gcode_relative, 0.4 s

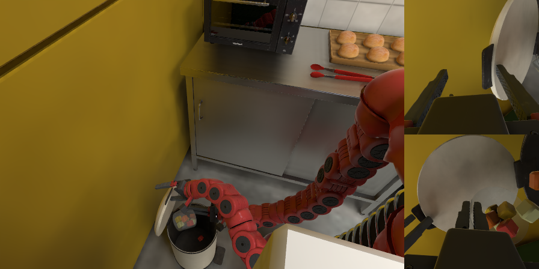R 622 -72 482, 99 13 -8, -13 44 -89, 6. L 705 -44 629, 79 -1 -61, -61 -3 -79, 80. Camera 406 361 1509, 22 -64 -74, -95 -31 -1

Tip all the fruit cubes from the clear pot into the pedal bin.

T1 G91 G1 X-5.5 Y-7.5 Z-1.0 A4.7 B-1.8 C-1.7 S0.2
